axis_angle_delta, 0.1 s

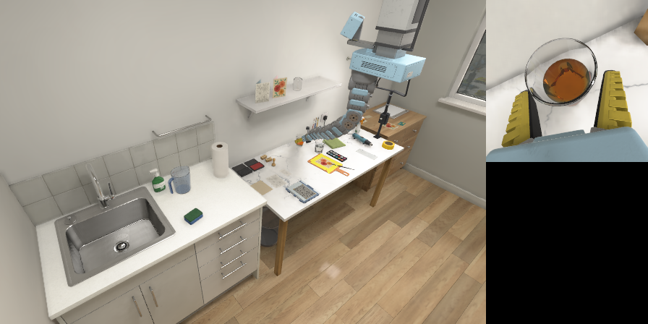R 686 -211 58, 72 -17 -68, -23 -97 0, 92. Base. Camera -748 1518 1361, 66 -49 -58, -60 -80 0

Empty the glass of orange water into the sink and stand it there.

position: 1.4 -0.3 -1.3; rotation: 0.87 0.36 0.33 0.1
base: 0.0 0.0 0.0
